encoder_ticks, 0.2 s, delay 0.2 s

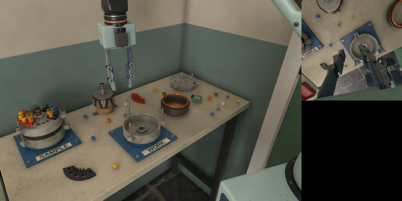R joints -38 40 -20 82 14 61 9, 546 242 200, 0 -1 -100, 11 -99 1, 40. Torso joints 377. Base. Camera -90 336 513, 82 -25 -52, -29 -96 0
1614,2508,1824,2979,2209,2736,2152,40,377,0,0,2048

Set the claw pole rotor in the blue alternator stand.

1610,2634,1846,2791,2218,2786,2199,40,377,0,0,2048
